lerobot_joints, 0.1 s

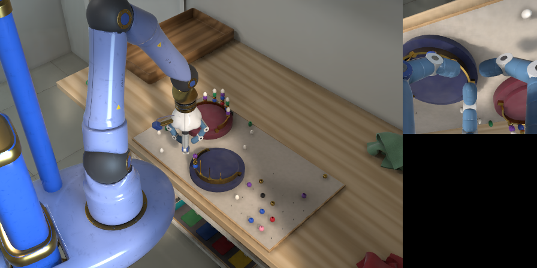R joints -53 15 -31 137 16 30 -48, 339 126 93, 1 1 -100, 55 83 1, 25, tips 0 -21 132, 18 10 132, -18 10 132. Torso joints 527. Base. Camera -158 -833 1141, 36 64 -68, 86 -50 -1
{"j1.pos": -53.3, "j2.pos": 15.2, "j3.pos": -31.5, "j4.pos": 137.2, "j5.pos": 16.0, "j6.pos": 30.3, "j7.pos": -47.6, "grip.pos": 18, "thumb_x.pos": 0.0, "thumb_y.pos": -20.7, "thumb_z.pos": 131.9, "index_x.pos": 17.7, "index_y.pos": 10.0, "index_z.pos": 132.2, "middle_x.pos": -17.7, "middle_y.pos": 10.2, "middle_z.pos": 132.3, "t1.pos": 527.4, "forward.pos": 0.0, "left.pos": 0.0, "turn_left.pos": 0.0}

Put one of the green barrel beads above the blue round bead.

{"j1.pos": -55.4, "j2.pos": 19.7, "j3.pos": -26.6, "j4.pos": 132.5, "j5.pos": 17.5, "j6.pos": 30.5, "j7.pos": -47.3, "grip.pos": 18, "thumb_x.pos": 0.0, "thumb_y.pos": -20.8, "thumb_z.pos": 132.0, "index_x.pos": 17.2, "index_y.pos": 9.6, "index_z.pos": 132.2, "middle_x.pos": -17.2, "middle_y.pos": 9.7, "middle_z.pos": 132.2, "t1.pos": 527.5, "forward.pos": -0.1, "left.pos": -0.1, "turn_left.pos": 0.0}
